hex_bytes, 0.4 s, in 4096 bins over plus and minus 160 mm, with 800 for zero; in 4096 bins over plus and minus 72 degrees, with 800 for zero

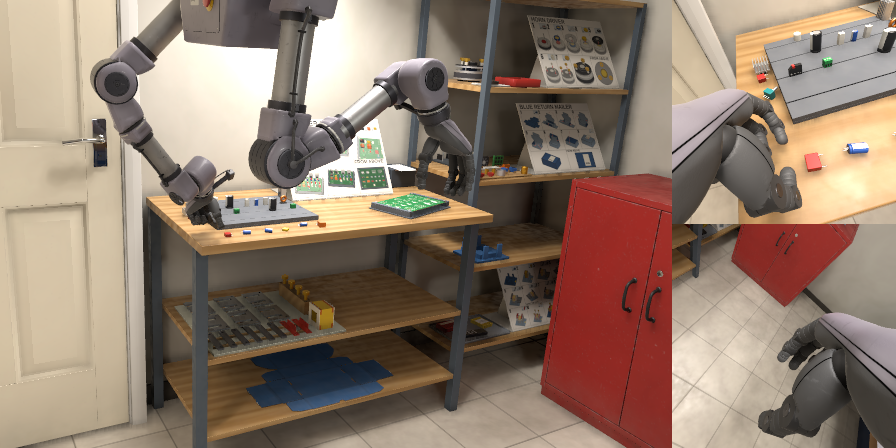R 222 281 1321, -15 98 -15, 85 21 49, 60, tips 15 9 125, 24 84 126, 5 84 125, -14 85 122, -36 84 110. L -303 536 1790, 38 91 17, 56 -8 -82, 15, tips 16 -26 109, 23 -67 110, 5 -44 74, -11 -40 66, -27 -38 60. Base. Camera 564, 2 27 96, 100 -6 0

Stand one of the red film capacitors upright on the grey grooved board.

8008008008008008005F680080080080080080080080080080080080080080080085380288C7FD800806D83800800800800800800800800800800800800800800800800800800
